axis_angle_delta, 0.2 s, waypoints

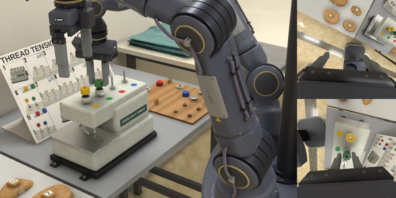R 514 -96 240, 0 0 -100, 100 -7 0, 33. L 424 223 430, 0 0 -100, 0 -100 0, 110. Base. Camera -12 1118 808, 27 -86 -43, -96 -28 -3

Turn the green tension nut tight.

right position: 0.1 0.0 -0.1; rotation: 0.00 0.00 1.00 27.7
left position: 0.0 0.0 0.0; rotation: 0.63 -0.78 -0.01 0.1
base: 0.0 0.1 0.0
